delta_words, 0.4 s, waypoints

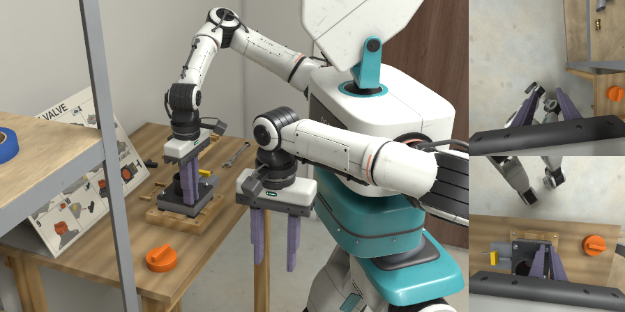R -121 719 1171, 0 100 0, -47 0 -88, 12. L 59 635 816, 0 100 0, -93 0 37, 50. Base. Camera 804, -1 46 89, 100 2 0

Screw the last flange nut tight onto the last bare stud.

R right 0 cw 42 close 12 L right 0 B500500500
